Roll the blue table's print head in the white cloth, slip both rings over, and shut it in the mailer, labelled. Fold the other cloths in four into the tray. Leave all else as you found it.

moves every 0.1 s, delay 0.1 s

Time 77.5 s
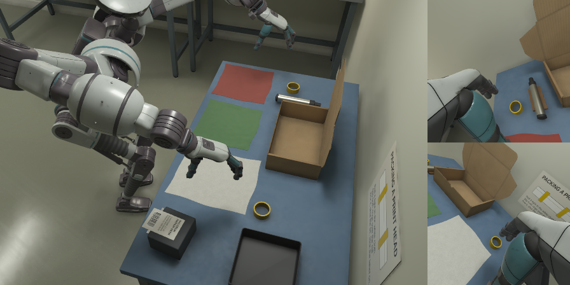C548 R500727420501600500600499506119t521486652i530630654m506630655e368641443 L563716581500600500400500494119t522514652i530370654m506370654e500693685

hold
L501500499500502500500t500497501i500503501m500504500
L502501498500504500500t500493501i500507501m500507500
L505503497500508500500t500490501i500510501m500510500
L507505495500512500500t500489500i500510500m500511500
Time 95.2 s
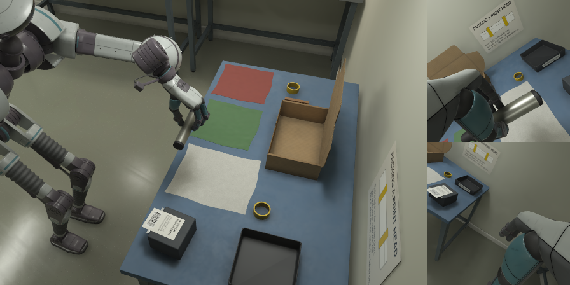C548 R361702322501600500596499471119t521486652i530630654m506630655e264597399 L480713462500600500404500529027t522467653i530420655m506419654e448720567

L501517499e502490517
L502528499e501492521
L503537499e498504518
L503541499e495516513
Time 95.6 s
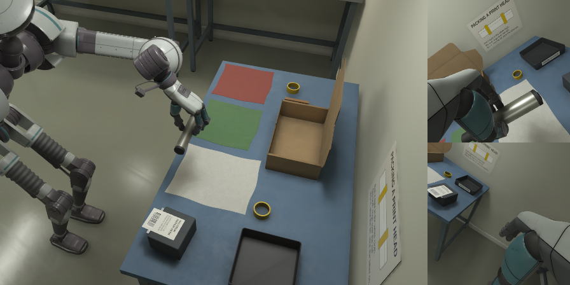C548 R361702322501600500596499471119t521486652i530630654m506630655e264597399 L480721462500600501404500529027t522467653i530420655m506419654e448718573

L503545499e493524510
L503546498e493525508
L503545497e493524507
L503544498e492523507
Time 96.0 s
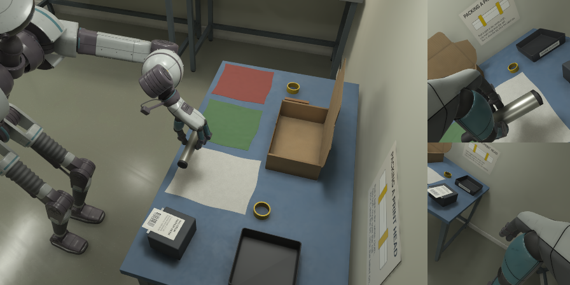C548 R361702322501600500596499471119t521486652i530630654m506630655e264598399 L482740461500600500404500529027t522467653i530420655m506419654e446727576

L503543498e492521507
L503541498499500499500e492520506
L502537499e493518505
L501529499e494514504
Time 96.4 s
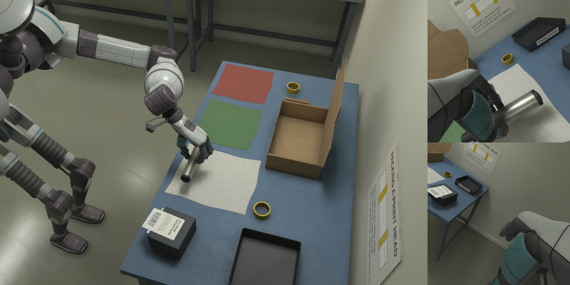C548 R361702322501600500596499471119t521486652i530630654m506630655e264597399 L483757460500600500404500529027t522467653i530420655m506419654e443736578

L501520500
L499514500
L499510500
L500509500
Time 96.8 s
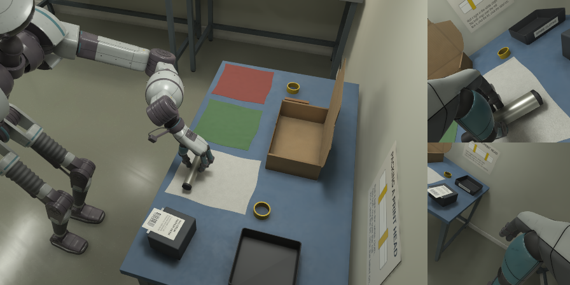C548 R361702322501600500596499471119t521486652i530630654m506630655e264597399 L483766460501600500404501529027t522467653i530420655m506419654e441739579

L500508500
L500505500
L500505500
hold
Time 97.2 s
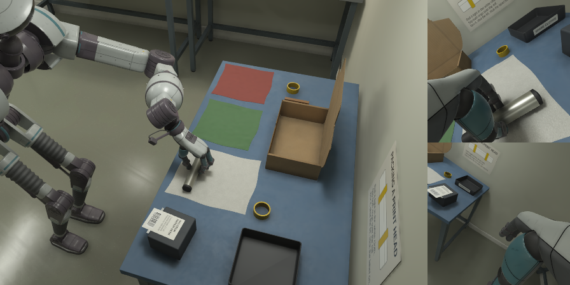C548 R361702322501600500596499471119t521486652i530630654m506630655e264597399 L483768460501600499404501529027t522467653i530420655m506419654e440740579

hold
L500506500t501485496i499509497m500505498
Lt500499500i500501500m500501500
Lt500501500i500499500m500499500
hold
Lt500500499i500499500m500499500
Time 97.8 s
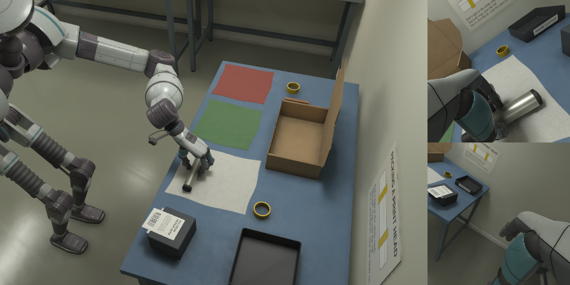C548 R361702322501600500596499471119t521486652i530630654m506630655e264597399 L483769460501600499404501529032t522470653i530418655m506418655e440741579

Lm500499500
Lt500504500i500495500m500495500
Lt500507500i500490499m500492499
Lt500510500i500487499m500490500
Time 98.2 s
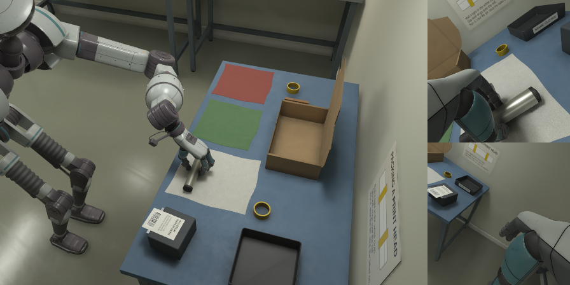C548 R361702322501600500596499471119t521486652i530630654m506630655e264597399 L483769460501600500404501529037t522472653i530415655m506415655e440741579

Lt500505500i500492500
Li500497500
hold
Li500501500
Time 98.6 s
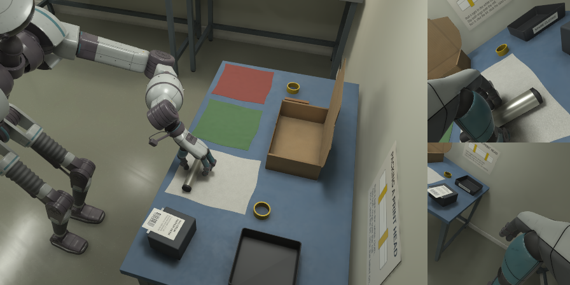C548 R361702322501600500596499471119t521486652i530630654m506630655e264597399 L483769460501600500404501529052t522479653i530406654m506406655e440741579

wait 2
L500496500
L500490500
L500482500
L499477500e506486498
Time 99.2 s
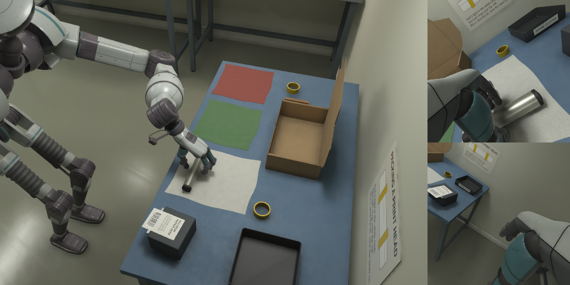C548 R361702322501600500596499471119t521486652i530630654m506630655e264597399 L483766460501600499404501529052t522479653i530406655m506406655e441739579

L498475502500500499500
L497476505499501497500
L494480511497502493500
L492483518496503489500
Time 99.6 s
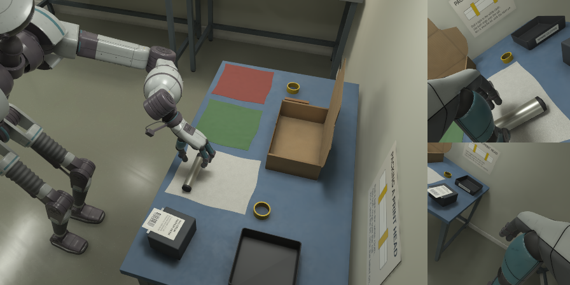C548 R361702322501600500596499471119t521486652i530630654m506630655e264597399 L482756462505600498405506530052t522479653i530406655m506406655e442735582

L489487523495504486500
L487489525494505485500
L486492526494505484500
L487493526494505483500e483504545
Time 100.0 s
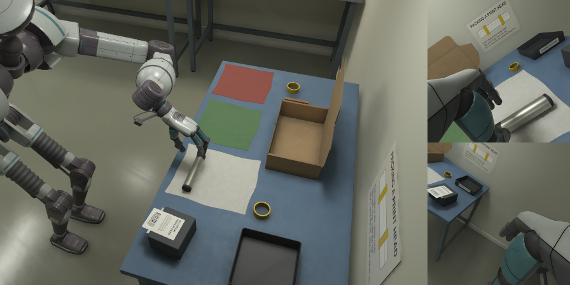C548 R361702322501600500596499471119t521486652i530630654m506630655e264597399 L478751471525596489410528535052t522479653i530406655m506406655e438737598

L488498523494504483500e481506543
L489503521493503484500e479510539
L490511518493502484500e476517534
L492517515493501484500e475521529
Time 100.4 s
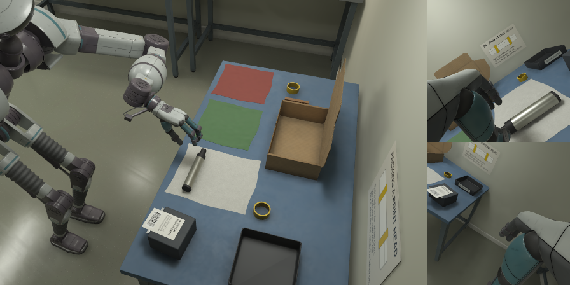C548 R361702322501600500596499471119t521486652i530630654m506630655e264598399 L475751479546586480421550535052t522479653i530406655m506406655e429741613

L493520513493500484500e474522525
L493520512493500485500e475521521
L494516509494500488500
L496511506496500492500
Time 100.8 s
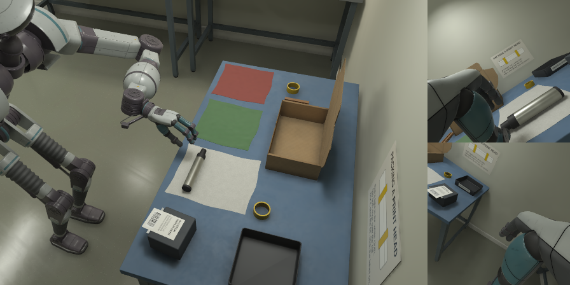C548 R361702322501600500596499471119t521486652i530630654m506630655e264598399 L472757483562573472433568530052t522479653i530406655m506406655e420749622

L499506502498500496500
hold
hold
hold
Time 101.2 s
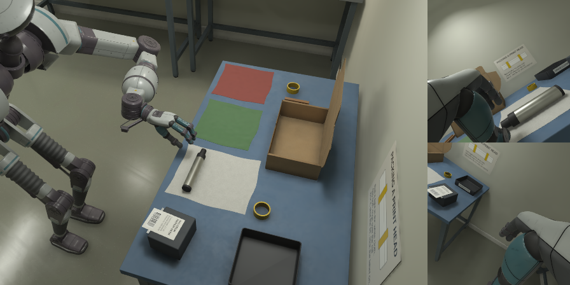C548 R361702322501600500596499471119t521486652i530630654m506630655e264597399 L472759484565571471435571529052t522479653i530406655m506406655e418750623

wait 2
R501501500
R502502500500500499500
R503504499500500498500 L500500500
R503506499500499497500
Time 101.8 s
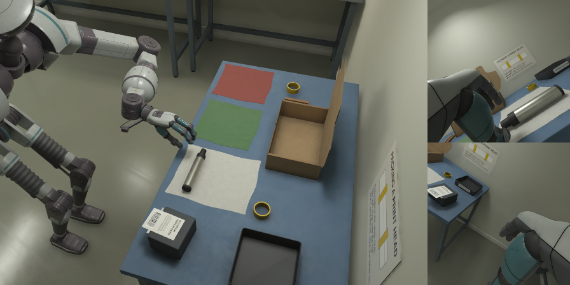C548 R362702322502600500596498471119t521486652i530630654m506630655e264598398 L472759484564571471435571529052t522479653i530406655m506406655e418750623

R504508498500499496500
R506510498500499496500
R507511498499499495500 L500500500
R509513499499499494500e490514487
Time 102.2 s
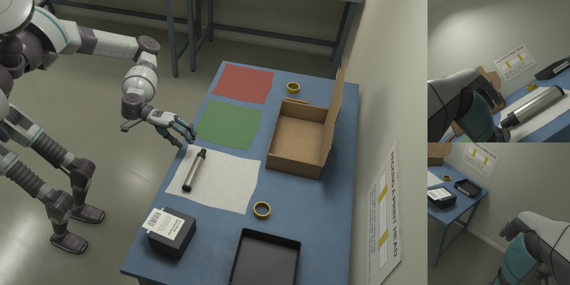C548 R364706321507600499596493473119t521486652i530630654m506630655e260603394 L472759484564571471435571529052t522479653i530406655m506406655e418750623

R510514499499499493500
R512515499499499493500
R514516500499499493500
R516518500499499492500
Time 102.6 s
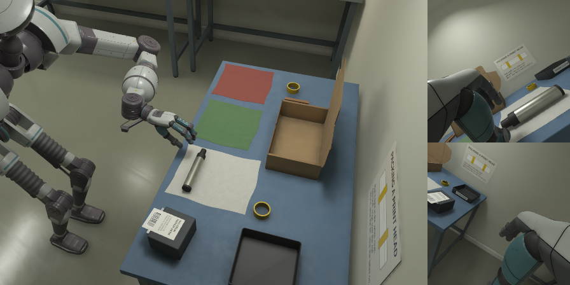C548 R369712321517599498595484474119t521486652i530630654m506630655e256610387 L472759484564571471435571529052t522479653i530406655m506406655e418750623

R518518502499499491500
R520519503499499491500e489531478
R522519504499500491500e492531478
R525520505499500491500e493534477
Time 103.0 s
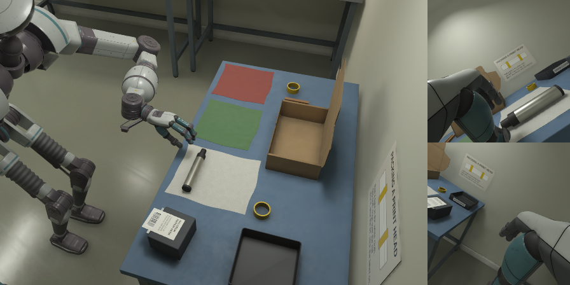C548 R377719321528596497593472475119t521486652i530630654m506630655e251622378 L472759484564571471435571529052t522479653i530406655m506406655e418750623

R527519507499500491500
R529520509499500491500
R531518511498500491500
R533518514498500491500
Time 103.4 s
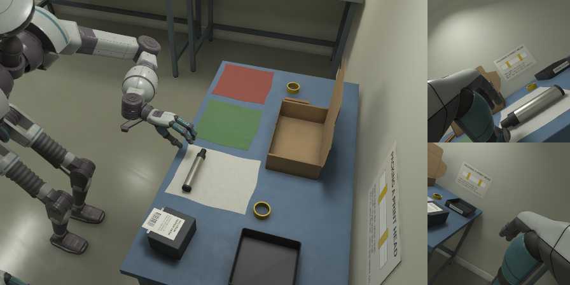C548 R389727325539592496589461475119t521486652i530630654m506630655e249638369 L472759484564571471435571529052t522479653i530406655m506406655e418750623

R534517516499500492500
R536516519499500492500
R538514521499500492500e508548477
R539513524499500493500e512551477
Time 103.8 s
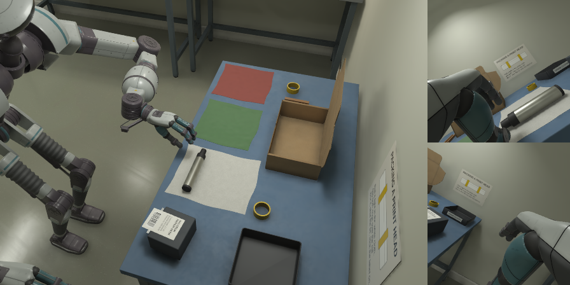C548 R404733332549587495584451476119t521486652i530630654m506630655e252656359 L472759484564571471435571529052t522479653i530406655m506406655e418750623

R540511527499500494500
R541509530498499494500
R541507533498499495500e523547482
R541505535498499495500e526547484
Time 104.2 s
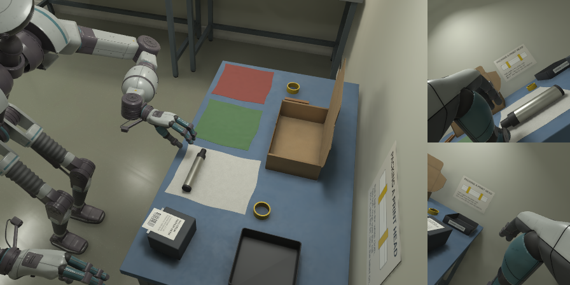C548 R420737343555583494580445478119t521486652i530630654m506630655e259674351 L472759484565571471435571529052t522479653i530406655m506406655e418750623

R540503538499499496500e528545485
R540501540499498497500
R539496542499498497500
R536500542
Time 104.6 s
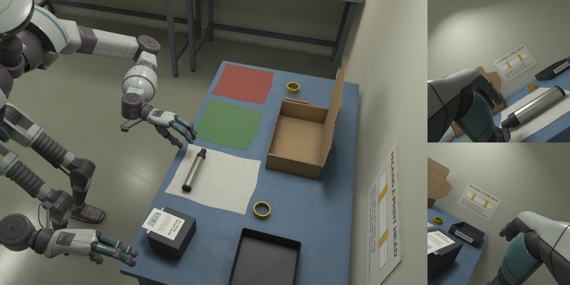C548 R436738359559581494578441480119t521486652i530630654m506630655e272691346 L472759484565571471435571529052t522479653i530406655m506406655e418750623

R534497542
R532496542501501500500
R529495542e541526496
R526494542501501501500
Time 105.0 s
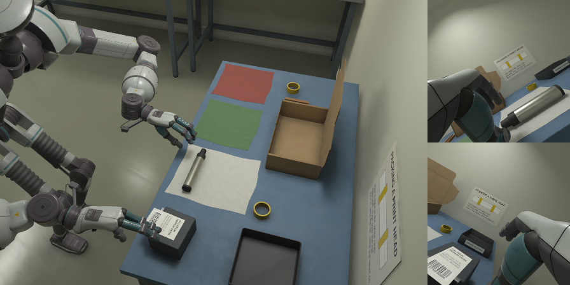C548 R449737376559581494578441479119t521486652i530630654m506630655e288704344 L472759484565571471435571529052t522479653i530406655m506406655e418750623

R524493543501501501500
R521494544501501502500
R518493542500500503500e543515503
R515492541500500503500e542510504
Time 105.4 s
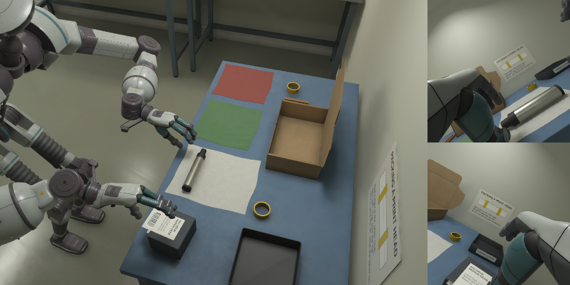C548 R458734393556583495580444477119t521486652i530630654m506630655e305712344 L472759484565571471435571529052t522479653i530406655m506406655e418750623

R513491540500499503500
R511492539500499503500
R509492537499499503500
R507492535498499503500e535505507
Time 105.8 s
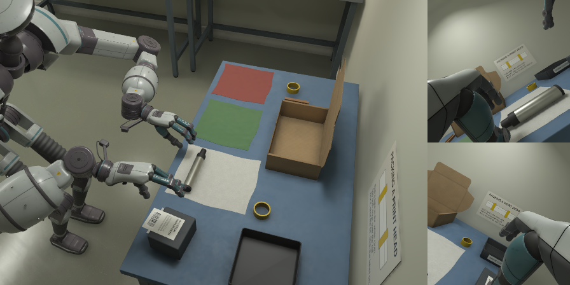C548 R462731409553585495582448478119t521486652i530630654m506630655e321716346 L472759484565571471435571529052t522479653i530406655m506406655e418750623

R505492533498499503500e533501507
R504492530498498503500
R502493528
R501494525499499502500
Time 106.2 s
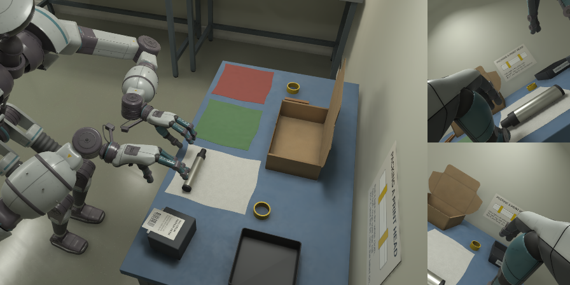C548 R464728421550587494585450481119t521486652i530630654m506630655e333717349 L472759484565571471435571529052t522479653i530406655m506406655e418750623

R501494522498499502500
R501494519498499502500
R500496516499499502500
R499497512499499502500
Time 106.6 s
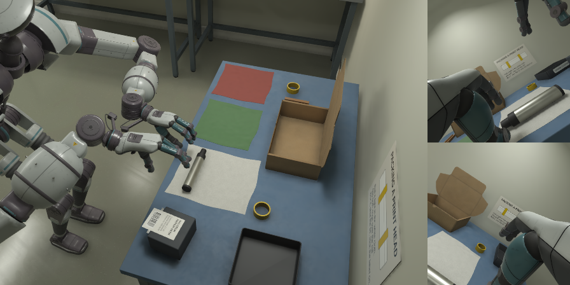C548 R464726429547588492586452483119t521486652i530630654m506630655e340717352 L472759484565571471435571529052t522479653i530406655m506406655e418750623

R500497509
R500498507
R500499504
hold
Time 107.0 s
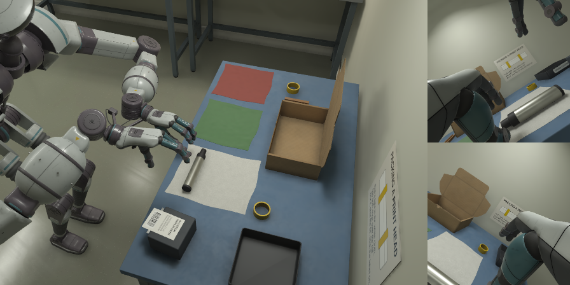C548 R464725432546588492587453484119t521486652i530630654m506630655e343717353 L472759484565571471435571529052t522479653i530406655m506406655e418750623

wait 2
Rt499491497i500502499m500488500
Rt499486494i501493502m500481501
Ri501481505m499482501
Ri502481504m498490503
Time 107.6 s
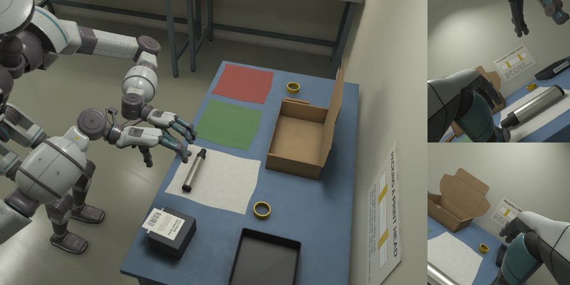C548 R464725432546588492587453484119t520476648i530626655m506616655e343717353 L472759484565571471435571529052t522479653i530406655m506406655e418750623

Ri501481503m498491503
Ri500481502m499490503
Ri499481500m500488501
Ri499481499m501487500
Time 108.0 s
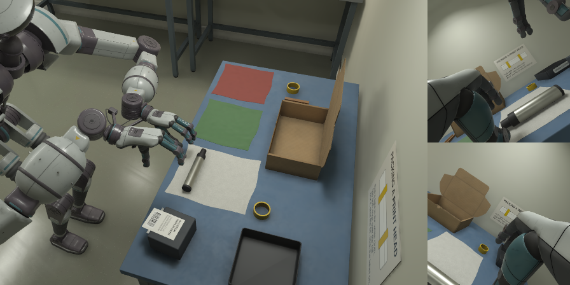C548 R464725432546588492587453484108t520473646i531600659m504603659e343717353 L472759484565571471435571529052t522479653i530406655m506406655e418750623

Ri499481498m501486500
Ri499482497m501486499
Ri499484496m501486498
Rm501486497
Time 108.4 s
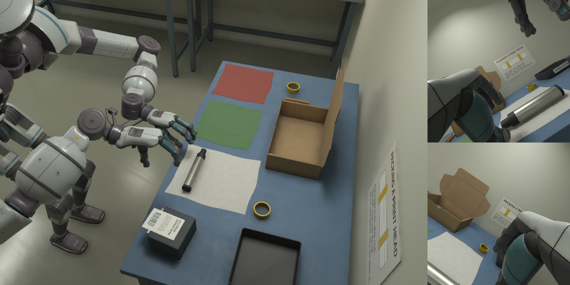C548 R464725432546588492587453484087t520472646i530575657m505586658e343717353 L472759484565571471435571529052t522479653i530406655m506406655e418750623

Rm501486497
Rm500489498 Lt497517500i501507501m499508501
Lt496514502m499507502
Lt496519500i501507501m499507502
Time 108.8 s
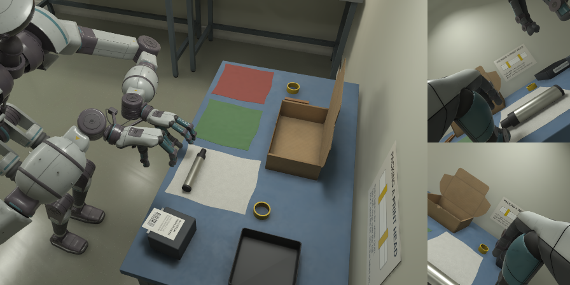C548 R464725432546588492587453484076t520472646i530569654m506570655e343717353 L472759484565571471435571529057t520487653i530409655m506410655e418750623

Lt497517499i500507501m500507502
Lt497519497i500507501m500509501
Lt498517496i500507500m500510499
Lt498515495i499508500m500511497
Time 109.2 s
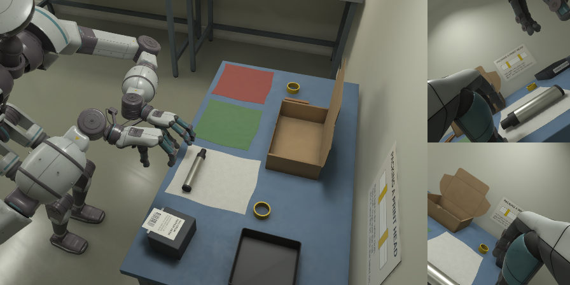C548 R464725432546588492587453484076t520472646i530569654m505568655e343717353 L472759484565571471435571529070t516510652i531418657m505420658e418750623

Lt498514494i499509499m501510497
Lt498511495i499509498
Lt499505498i500508498
Lt500500501
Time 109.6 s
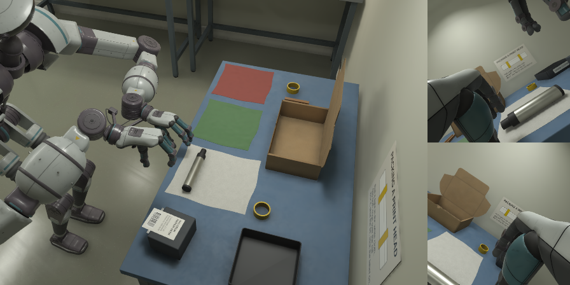C548 R464725432546588492587453484076t520472646i530569654m505568655e343717353 L472759484565571471435571529075t514525646i530429655m506431654e418750623

Lt500499501
Lt500502499
R500501501
R499506503499500499500 L500501500
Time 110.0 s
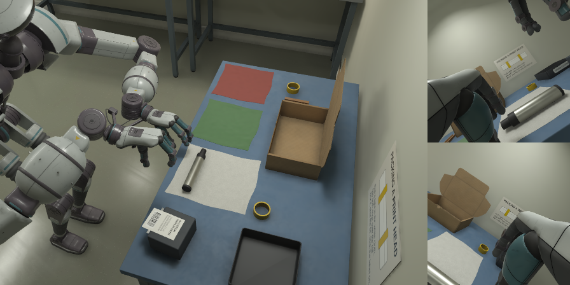C548 R464725432546588492587453484076t520472646i530569654m505568655e343717353 L472759484565571471435571529074t514526646i530432654m506431654e418750623

R498514506499500497500 L500502500
R497526510499500494500e494517502 L500504500
R497536514499499491500e492525504 L501505500
R496543518498499489500e492533507 L501506500
